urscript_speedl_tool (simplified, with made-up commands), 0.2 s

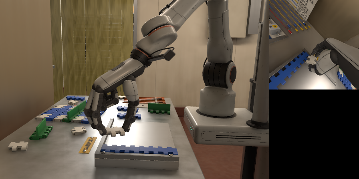R -52 234 662, 1 100 0, -96 1 -27, 45, tips 22 34 176, 33 100 178, 9 100 177, -14 60 80, -31 59 72. Base. Camera 315, 0 19 98, 100 -2 0

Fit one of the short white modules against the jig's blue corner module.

speedl(in_tool([-0.013, -0.074, 0.029, -0.01, -0.01, 0.85]), a=5)
rq_move(200)
set_thumb([0.000, 0.000, 0.000])
set_index([0.000, 0.000, 0.000])
set_middle([0.000, 0.000, 0.000])
set_ring([0.000, 0.000, 0.000])
set_little([0.000, 0.000, 0.000])
set_base([0.000, 0.000, 0.00])
